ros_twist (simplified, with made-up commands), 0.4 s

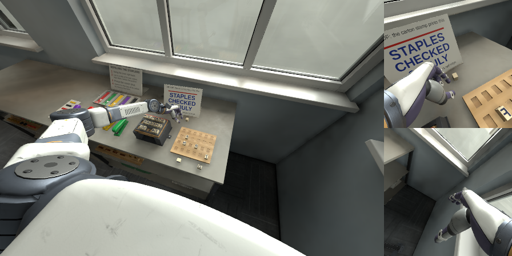R 346 -471 305, 0 0 -100, 100 0 0, 96, tips 15 -12 123, 21 106 124, 4 106 125, -13 107 122, -28 104 102. L 598 307 38, -3 -47 -88, -100 6 0, 12, tips 15 -28 124, 16 -65 125, 6 -44 74, -10 -40 66, -21 -39 59. Base. Head 22 53. Camera 118 28 675, 56 23 -80, 38 -93 0

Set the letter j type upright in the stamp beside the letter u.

right_twist: {linear: {x: 0.000, y: 0.000, z: 0.000}, angular: {x: 0.00, y: 0.00, z: 0.00}}
right_gripper: {position: 0.096}
right_thumb: {thumb_x: 0.000, thumb_y: 0.000, thumb_z: 0.000}
right_index: {index_x: 0.000, index_y: 0.000, index_z: 0.000}
right_middle: {middle_x: 0.000, middle_y: 0.000, middle_z: 0.000}
right_ring: {ring_x: 0.000, ring_y: 0.000, ring_z: 0.000}
right_little: {little_x: 0.000, little_y: 0.000, little_z: 0.000}
left_twist: {linear: {x: 0.010, y: -0.013, z: 0.017}, angular: {x: 0.22, y: 0.02, z: 0.53}}
left_gripper: {position: 0.012}
left_thumb: {thumb_x: 0.000, thumb_y: 0.000, thumb_z: 0.000}
left_index: {index_x: 0.000, index_y: 0.000, index_z: 0.000}
left_middle: {middle_x: 0.000, middle_y: 0.000, middle_z: 0.000}
left_ring: {ring_x: 0.000, ring_y: 0.000, ring_z: 0.000}
left_little: {little_x: 0.000, little_y: 0.000, little_z: 0.000}
cmd_vel: {linear: {x: 0.000, y: 0.000}, angular: {z: 0.000}}
head: {pan: 0.00, tilt: 0.00}
